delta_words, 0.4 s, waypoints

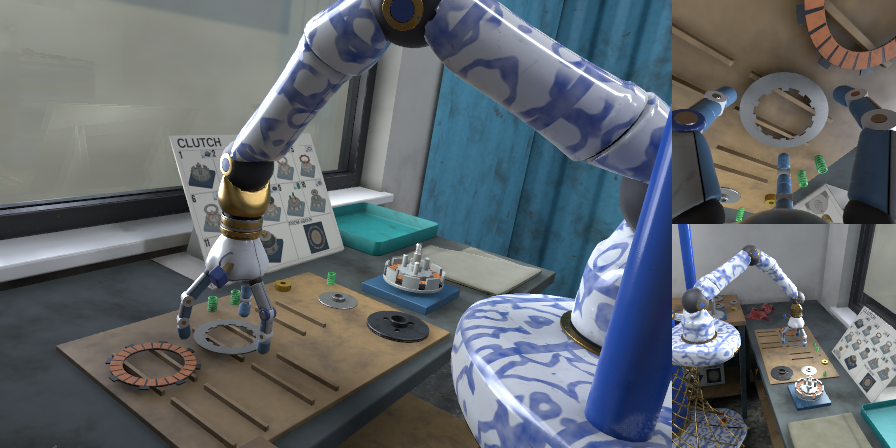R -108 393 771, -1 100 1, -80 -1 61, 118, tips 0 -66 147, 59 34 147, -58 33 147. Base. Camera 426, 3 27 96, 99 -13 0

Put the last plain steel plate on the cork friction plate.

R down 11 tipaway 0 close 13t500505500i493496500m508496500
